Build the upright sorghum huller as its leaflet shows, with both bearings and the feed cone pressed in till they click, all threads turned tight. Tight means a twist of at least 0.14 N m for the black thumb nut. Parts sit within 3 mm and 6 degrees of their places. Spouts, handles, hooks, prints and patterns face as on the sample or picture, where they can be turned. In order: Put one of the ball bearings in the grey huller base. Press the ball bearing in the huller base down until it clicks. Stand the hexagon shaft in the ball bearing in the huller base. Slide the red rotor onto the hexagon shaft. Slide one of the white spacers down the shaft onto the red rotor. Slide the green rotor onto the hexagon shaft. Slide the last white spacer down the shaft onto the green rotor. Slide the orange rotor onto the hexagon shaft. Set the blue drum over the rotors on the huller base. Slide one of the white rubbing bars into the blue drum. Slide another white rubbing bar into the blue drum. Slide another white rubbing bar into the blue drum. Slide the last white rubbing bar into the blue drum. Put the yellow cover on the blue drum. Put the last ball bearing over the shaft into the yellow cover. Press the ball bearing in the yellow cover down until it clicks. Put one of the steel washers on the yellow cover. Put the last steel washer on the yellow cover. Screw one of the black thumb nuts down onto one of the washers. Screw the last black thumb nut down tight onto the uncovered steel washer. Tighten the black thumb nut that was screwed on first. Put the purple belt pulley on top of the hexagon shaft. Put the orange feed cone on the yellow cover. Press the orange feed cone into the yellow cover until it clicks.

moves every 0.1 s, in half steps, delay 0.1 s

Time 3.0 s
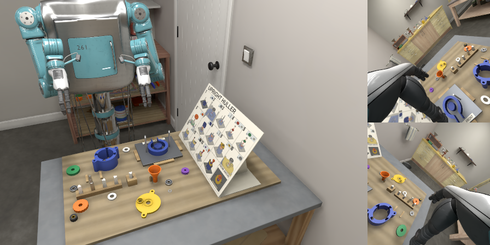C534 R387635484500600500531500405096t515488623i521606624m504606625e347643538 L458643514500600500469500595096t515512623i521394624m504394625e464645587

hold
R496498501500492500500e485500492 L507506497500502500500
R487496501500478500500e464500479 L514514495500504500500
R480494499500462500500e437496463 L531532489500514500500
R478494499500448500500e415490451 L550550481500530500500
R478494499500442500500e401480448 L566568474500542500500
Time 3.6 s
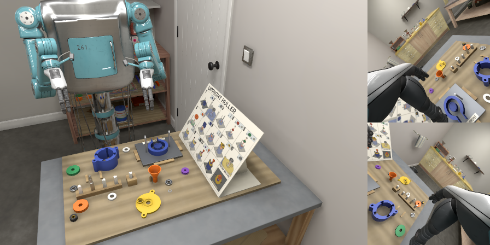C534 R384634484500600500549500413096t515488623i521606624m504606625e340643534 L463648512500600500476500597096t515512623i521394624m504394625e466645590

R479492501500440500500e397470449 L574576472500550500500
R477492501502440500500e394460453 L576576473500550500500
R477494501502440499500e395450455 L572570474498544500500
R477494501502442499500e416454466 L556556478498530500500
R477494501502442499500 L538538486498516500500
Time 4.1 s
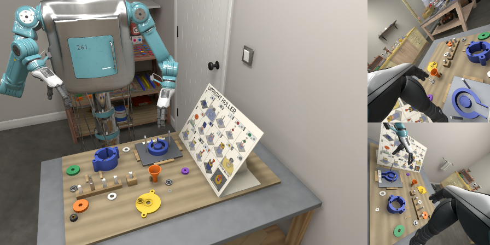C534 R378632485499600500587500451096t515488623i521606624m504606625e313634521 L481667505500600501516499599096t515512623i521394624m504394625e481639596

R478492499500452498500 L520520492
R475492500500468498500
R481494502500484500500
hold
R498500500
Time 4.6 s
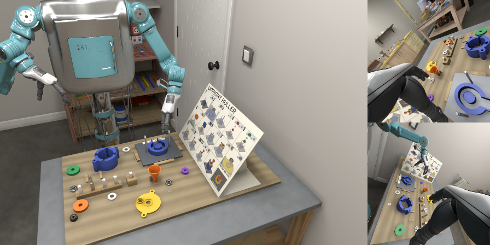C534 R373630485500600500598500480096t515488623i521606624m504606625e304628518 L485670503500600500521500598096t515512623i521394624m504394625e483638596

R500500498500500500500
hold
hold
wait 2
Re503506495 Le500508498
Re505510489 L500498500e503514497
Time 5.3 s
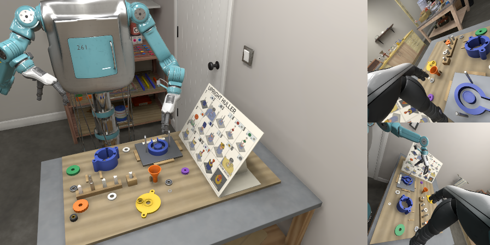C534 R373630485500600500598500480096t515488623i521606624m504606625e304628518 L485670503500600500520500598096t515512623i521394624m504394625e483638596

Re506512485 Le505518495
R500498500e506512483 Le508518494
Re507516479 Le510522494
R500498500e510518476 Le510526492
Re510520474 Le511530490
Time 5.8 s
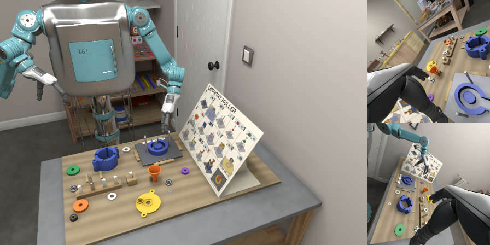C534 R373630485500600500598500480096t515488623i521606624m504606625e305631514 L485670503500600500520500598096t515512623i521394624m504394625e485643594

Re513520470 Le513532489
Re514522468 L500498500e513534487
Re514520466 Le514534485
R500498500e514520466 Le514534483
Re516518467 Le516534483
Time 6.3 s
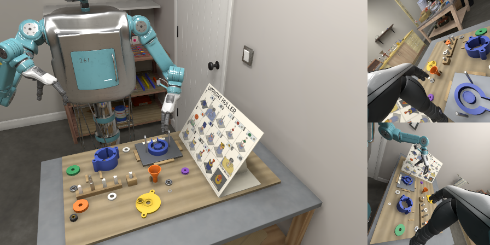C534 R373630485500600500598500480096t515488623i521606624m504606625e308637506 L485670504500600500520500598096t515512623i521394624m504394625e488651592

Re516518467 Le517534481
Re516516465 Le515534479
Re516516465 Le515534479
Re514514466 Le516532477
Re508510467 L500500500e516532477
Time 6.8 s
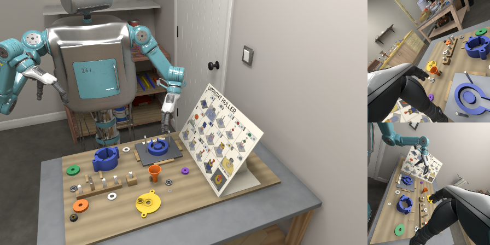C534 R373630485500600500598500480096t515488623i521606624m504606625e312642498 L485670503500600500520500598096t515512623i521394624m504394625e492660587

Re503506468 Le516532477
R500502500e501504471 Le516528477
Re500502475 L500502500e513524478
Re499502479 Le510520482
Re499500485 Le508516485
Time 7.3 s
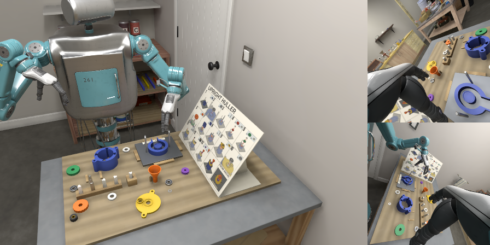C534 R373630485500600500598500480096t515488623i521606624m504606625e313643490 L485670503500600500520500598096t515512623i521394624m504394625e496668581

R500502500e498502489 Le507512489
Re500502492
L500502500
hold
hold
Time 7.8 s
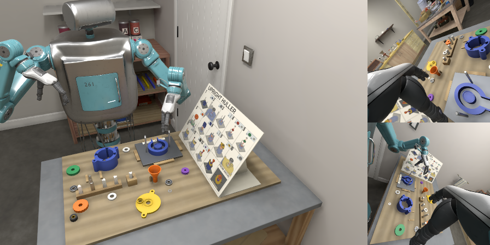C534 R373630485500600500598500480096t515488623i521606624m504606625e313643487 L485670503500600500520500598096t515512623i521394624m504394625e497671578

hold
hold
hold
hold
Li501500500m501500500
Li502500500m502500500
Li502500500
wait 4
L501502486t500497501i501506501m500503500e511490496
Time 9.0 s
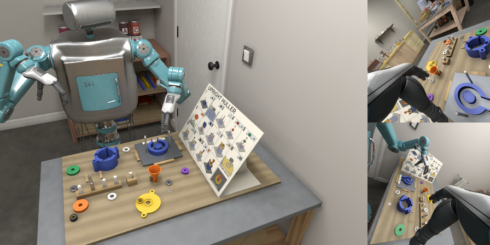C534 R373630485500600500598500480096t515488623i521606624m504606625e313643487 L485670504500600500520500598096t515512623i523394624m506394625e497671578

L501504469500502500500t500492501i501512501m500509500e519480488
L503506441500510500500t500489501i500514501m500512500
L505510417500516502500t500488500i500512500m500512500
L506514397500522502500t500489500i500511500m500512500
L506520388500526500500t500488500i500511500m500512500
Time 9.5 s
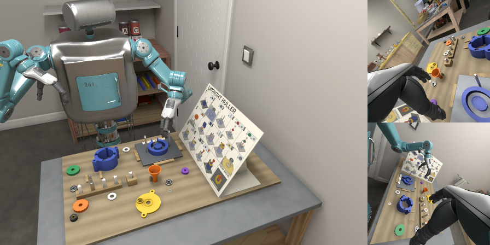C534 R373630485500600500598500480096t515488623i521606624m504606625e313643487 L485672492500600500527500596078t515501624i524410626m506406625e499667571

L506534388498528500500t500488500i500504500m500512500
L504550394498528500500t500495500i500504500m500505500
L503570408498526500500t500496500m500504500
L503586425498526500500t500498500i500503500
L502596447498524500500t500488499i499507499m500507499
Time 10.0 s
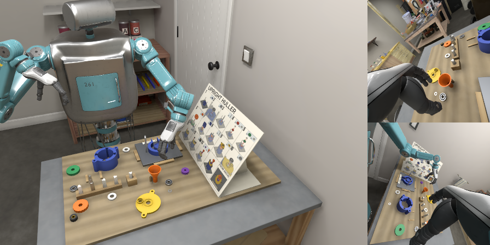C534 R373630485500600500598500480096t515488623i521606624m504606625e313643487 L486682465499600501549499587054t515488624i524420626m506419625e493659550

L501592467498522500500t500499500i500501500m500501500
L502574484499514498500t500501500i500499500
L501552494499506498500
L499528498
L500514500i500499500
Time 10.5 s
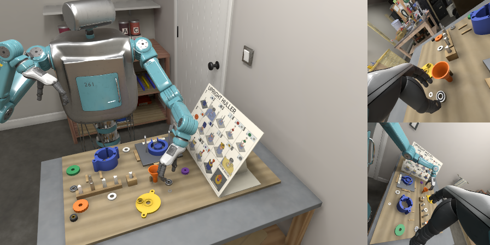C534 R373630485500600500598500480096t515488623i521606624m504606625e313643487 L487703457500600501562499579048t515485624i524422625m506422625e487657542

hold
L500502500
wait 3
L500502500t500499500i500501500m500501500
L500506500t500492499i500504499m500504499
L498510500t500498500i500502500m500502500
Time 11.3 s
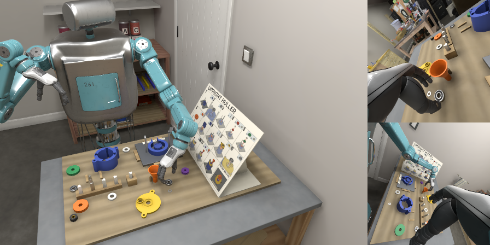C534 R373630485500600500598500480096t515488623i521606624m504606625e313643487 L487705457500600500562500579049t515485624i524421625m506421625e487658542

L498512500t500494500i500503500m500503500
L498512500t500502500i500500501m501500500
L500512500
L500512500m500499500
L500512500
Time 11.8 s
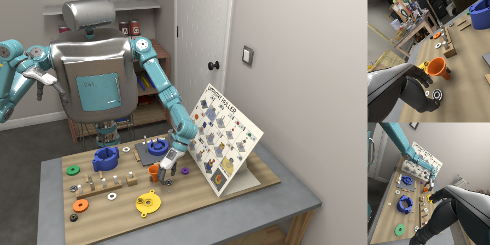C534 R373630485500600500598500480096t515488623i521606624m504606625e313643487 L487707457500600501562499579043t515482624i524424626m507424625e486658542

L500510500
L500510500
L500510500
L500508500
L500506500
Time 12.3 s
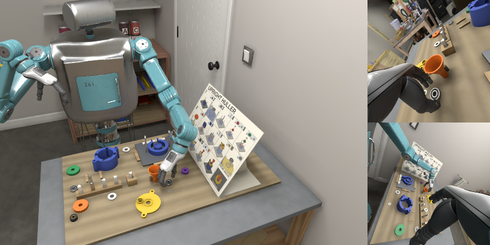C534 R373630485500600500598500480096t515488623i521606624m504606625e313643487 L487710457500600501562500579044t515483624i524423626m506424625e485658542

L500506500
L500506500
L500506498
L500506498
L500504500
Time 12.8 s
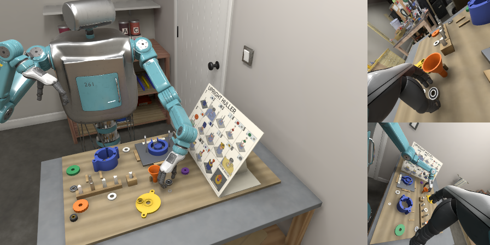C534 R373630485500600500598500480096t515488623i521606624m504606625e313643487 L487712457500600501562499579044t515483624i524423626m506424625e485658542

L500504500
L500506500
L498506500
L498506500
L500508502
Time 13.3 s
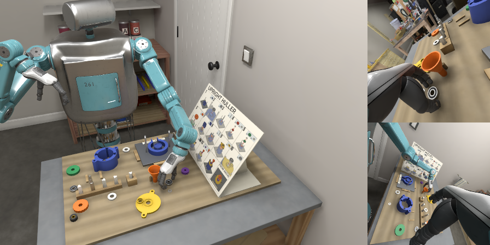C534 R373630485500600500598500480096t515488623i521606624m504606625e313643487 L487713457500600500561500579044t515483624i524424626m506424625e485658541

L500500500i500500499
hold
L500500500
Li500499500
hold
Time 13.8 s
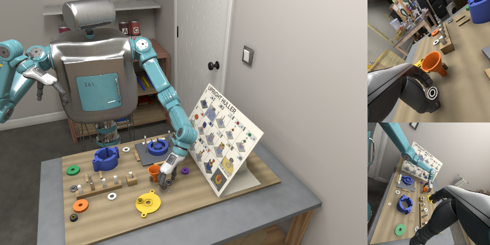C534 R373630485500600500598500480096t515488623i521606624m504606625e313644487 L486713457500600500562500579044t515483624i523424625m506424625e485658541

hold
Lt500498500i500501500m500502500
L500500502t500495500i500504500m500505500
hold
Li500504500m500504500
L502500500t500497500i500504500m500504500
Lm500504500
Lt500497500i500503500m500504500
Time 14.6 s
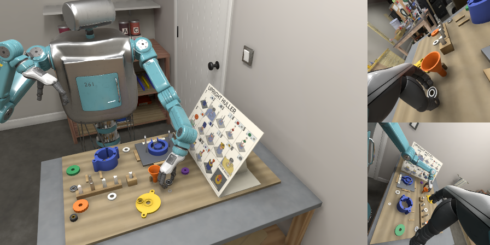C534 R373630485500600500598500480096t515488623i521606624m504606625e313643487 L487713457500600501562499579034t515478624i523429625m506430625e485659542

Lt500497500i500503500m500504500
Lt500497500i500503500m500504500
Lt500501500i500503500m501500500
Li500503500m500499500
Li500503500
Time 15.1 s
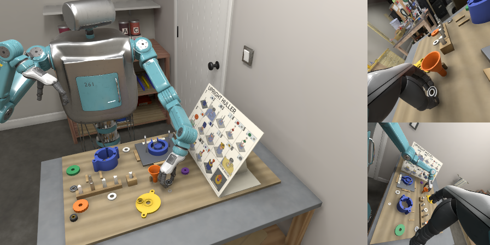C534 R373630485500600500598500480096t515488623i521606624m504606625e313643487 L487713457500600500562500579028t515476624i523433625m506434625e485659541

Li500499500m500501500
Lt500495499i500499500m500503499
Lt500493499i500501500
Lt500495500i500501500
Li500502499m500503499
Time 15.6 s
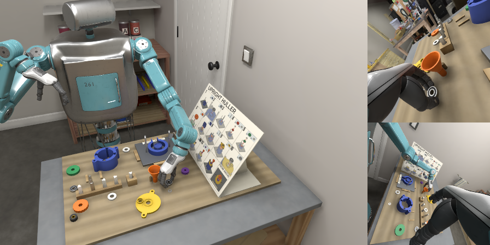C534 R373630485500600500598500480096t515488623i521606624m504606625e313643487 L487713457500600500562500579026t515475624i524434625m506434625e485659542

Lt500495499
Lt500494499i500503500m500504499
hold
Lt500493499i499503500
Li499503499m500505499
hold
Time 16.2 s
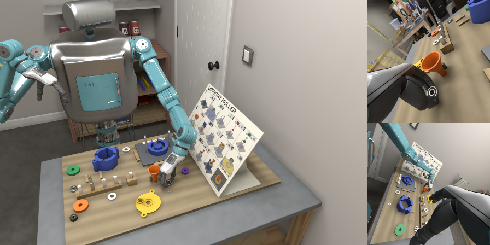C534 R373630485500600500598500480096t515488623i521606624m504606625e313643487 L487713457500600500562500579026t515475624i524435625m507434625e485659541

hold
L500490500
L500474500
L500446500
L500422502500498500500
L498402510500494500500
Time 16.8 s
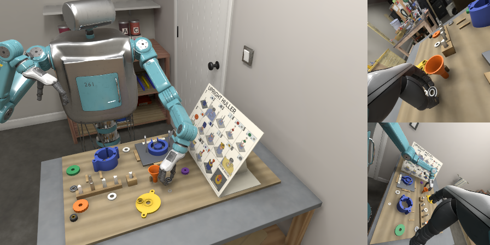C534 R373631485500600500598500480096t515488623i521606624m504606625e313643487 L487707457500600501562499579026t515475625i523435625m507435626e486658542

L493398521500492500500
L489414538500492500500t501492498
L485436554500494502500t501490498i500503499
L479466573501494502500t501489498i500504499m499505498
L473494588502492500500m499506498
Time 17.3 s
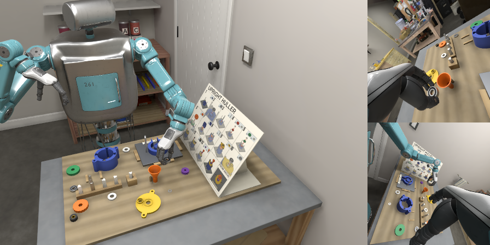C534 R373631485500600500598500480096t515488623i521606624m504606625e313643487 L485685464500600500557500582025t515475624i524435625m507435626e492659549

L471520598500492500500
L471536600500492502500
L469546599501492502500
L469548598502492500500
L472546594502494500500
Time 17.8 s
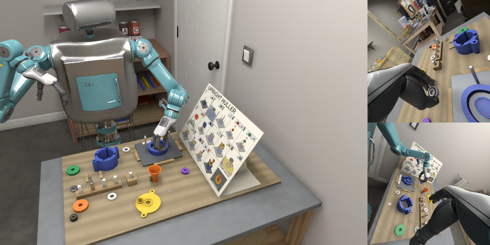C534 R373630485500600500598500480096t515488623i521606624m504606625e313644487 L477690489500600500550500586025t515475625i524435625m506435626e496671573

L476542585500496500500e486520593
L481532563
L486522542502498500500
L493512521
L498506510
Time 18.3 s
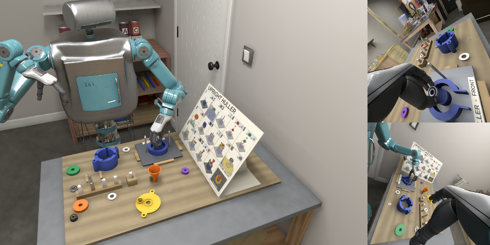C534 R373630485500600500598500480096t515488623i521606624m504606625e313643487 L472699508500600500547500588025t515475625i524435625m506435626e493676594

L499502504
hold
hold
L500500500
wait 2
L500502500
L500506500500500498500
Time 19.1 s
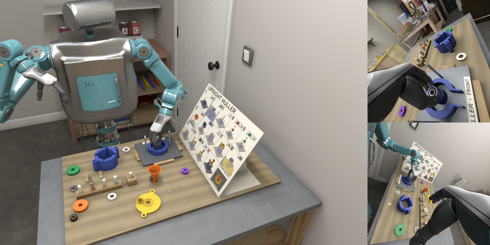C534 R373630485500600500598500480096t515488623i521606624m504606625e313643487 L471700510500600501547499588025t516475625i524435625m506435626e493676596

L498508501501500496500
L498508501501500496500
L498508501501500496500
L500508500501500496500t499490497
L500506500501500496500
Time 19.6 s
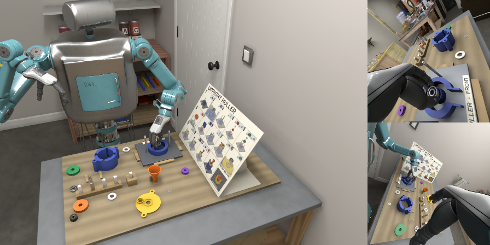C534 R373630485500600500598500480096t515488623i521606624m504606625e313643487 L471702510503600501547497588025t516475625i524435625m506435626e493676596

L500506500
hold
L500504500
L500504500
hold
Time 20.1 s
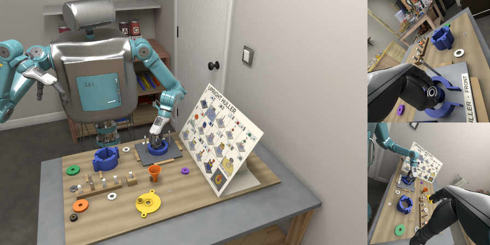C534 R373630485500600500598500480096t515488623i521606624m504606625e313643487 L471703510504600502547496588025t514475624i524435625m506435626e492676596

hold
Lt501495499i499502500m500503499
Lt500499500i500499500m500500501
Lt500501500m500499500
Lt500501500i500498500m500498500
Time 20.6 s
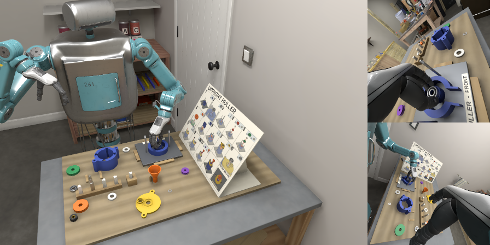C534 R373630485500600500598500480096t515488623i521606624m504606625e313643487 L471703510504600502547497588026t515476624i524435625m506435625e492676596

Lt500502500i500497500m500497500
Lt500503500i500497500m500496500
Lt500504500i500494500m500490501
Lt500502500m500490501
Lm501493500
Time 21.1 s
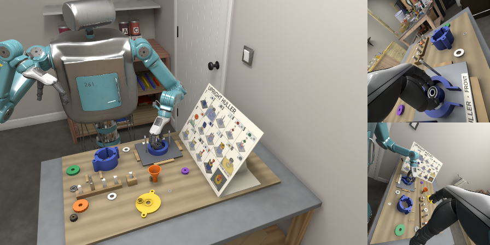C534 R373630485500600500598500480096t515488623i521606624m504606625e313643487 L471703510504600502547496588033t515479624i524430625m506431625e492676596

Lm501499500
Li500499500m500502500
Lm500502500
L500496500500500502500t501500500
L500492500497500503500
L500488500497500505500
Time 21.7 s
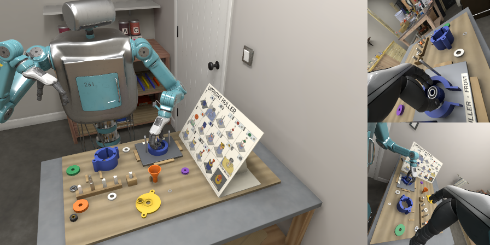C534 R373630485500600500598500480096t515488623i521606624m504606625e313643487 L471703510504600502547497588039t515480624i524426625m506426625e492676596

L500486500499500506500
L502488499499500504500
hold
hold
hold
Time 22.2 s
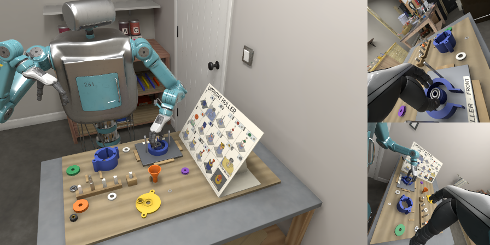C534 R373630485500600500598500480096t515488623i521606624m504606625e313643487 L471700510500600500547500588039t515480624i524426625m506426625e493676597

Lt500495500i500505500m500506500
Lt500489500i500511500m500511500
Lt500489500i500512500m500512500
Lt500489500i500511500
Lt500497500i500505500m500505500
Lt500497500i500503500m500503500
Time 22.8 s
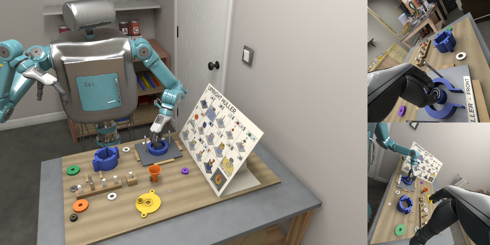C534 R373630485500600500598500480096t515488623i521606624m504606625e313643487 L471701510500600500547500588013t515467624i524440626m506439625e493676597

Lt500499499m500502499
Lt500494498i499504499m500503498
Lt499500500i500501500m500501500
Lt500498500i500502500m500501500
Lt501495499i500502499m500503500
Lt500500501i500499500m500499501
hold
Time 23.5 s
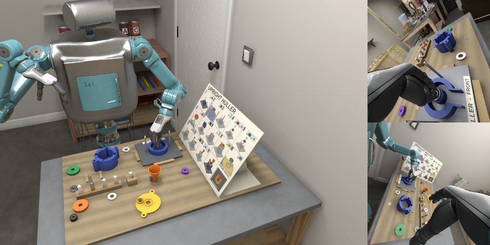C534 R373630485500600500598500480096t515488623i521606624m504606625e313643487 L471701510500600500547500588003t516462623i524445625m506444624e493676597

hold
Lt500501500
hold
L500502500
L500508500
L500512502
L501514502
L503518503
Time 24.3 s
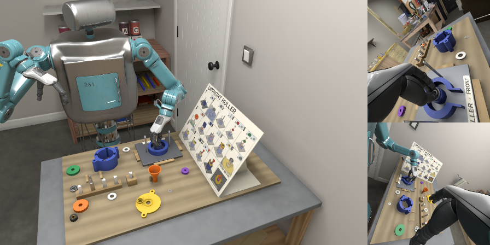C534 R373630485500600500598500480096t515488623i521606624m504606625e313643487 L471701510500600500547500588008t515465624i524442625m506442625e493676597

L503522503
L505526503
L505530503
L505534503
Lt499501501m500501500
